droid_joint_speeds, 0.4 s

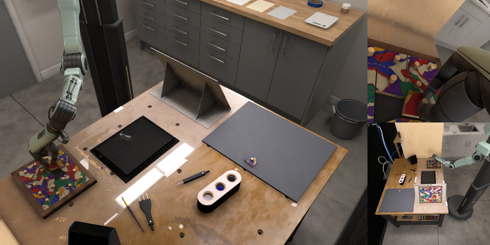R joints -27 39 60 -37 -93 79, 725 190 55, 0 0 -100, 55 -83 0, 1, tips 19 40 148, 22 69 150, 8 52 87, -13 49 77. Torso joints 705. Base. Camera 1300 958 1027, -69 -22 -69, -30 95 0

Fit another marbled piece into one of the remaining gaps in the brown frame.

[-0.02, -0.04, 0.01, -0.05, 0.06, 0.03, 1.00, 0.000, 0.000, 0.000, 0.000, 0.000, 0.000, 0.000, 0.000, 0.000, 0.000, 0.000, 0.000, 0.000, 0.000, 0.000, 0.000]
